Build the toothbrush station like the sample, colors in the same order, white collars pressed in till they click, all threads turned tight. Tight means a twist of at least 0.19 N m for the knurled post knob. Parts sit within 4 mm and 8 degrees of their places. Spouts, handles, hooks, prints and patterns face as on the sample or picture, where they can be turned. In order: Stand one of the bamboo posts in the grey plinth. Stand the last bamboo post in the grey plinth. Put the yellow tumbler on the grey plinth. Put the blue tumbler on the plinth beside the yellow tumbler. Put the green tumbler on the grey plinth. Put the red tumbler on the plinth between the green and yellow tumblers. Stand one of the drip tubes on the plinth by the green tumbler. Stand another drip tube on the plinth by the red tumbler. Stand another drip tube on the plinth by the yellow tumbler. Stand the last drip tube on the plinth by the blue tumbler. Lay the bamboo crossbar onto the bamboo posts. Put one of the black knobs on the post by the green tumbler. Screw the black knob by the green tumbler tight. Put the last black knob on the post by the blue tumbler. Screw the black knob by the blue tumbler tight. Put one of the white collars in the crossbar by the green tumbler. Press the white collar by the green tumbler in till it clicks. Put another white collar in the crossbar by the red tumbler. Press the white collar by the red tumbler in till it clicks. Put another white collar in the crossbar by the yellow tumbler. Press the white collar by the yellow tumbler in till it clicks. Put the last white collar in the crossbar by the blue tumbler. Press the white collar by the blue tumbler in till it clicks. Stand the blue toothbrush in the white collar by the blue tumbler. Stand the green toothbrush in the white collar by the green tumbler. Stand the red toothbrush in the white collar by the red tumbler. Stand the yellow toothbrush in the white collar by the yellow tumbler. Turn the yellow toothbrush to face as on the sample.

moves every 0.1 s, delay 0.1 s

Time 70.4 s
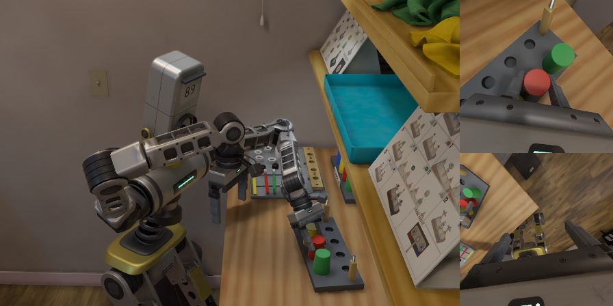C527 R499681521500600500448500415110e431644503 L569760588536580453420500439048e545705685

L500499501
L499492501
L499485502501499501500
L498480507501497501500
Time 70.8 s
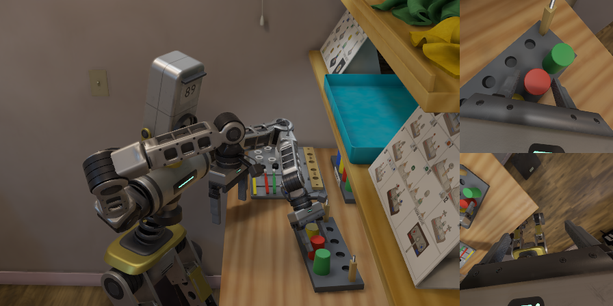C527 R499681521500600500448500415110e431644503 L569758588536581453420500439064e545704685

L496479512502495501500
L494483515502494502500
L493488518502493503478
L493491529504489504500
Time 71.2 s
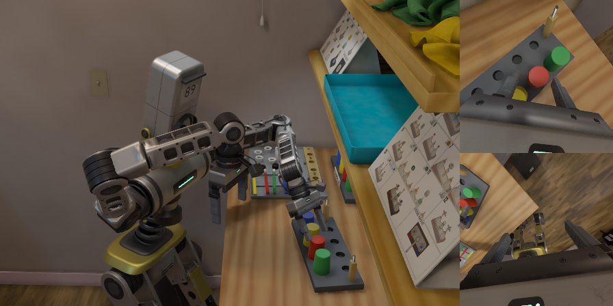C527 R499681521500600500448500415110e431644503 L567750593537583458425500434064e543701689

L491493540505486505500
L492495547505483507500
L495497549505482508500
L498499550505482508500
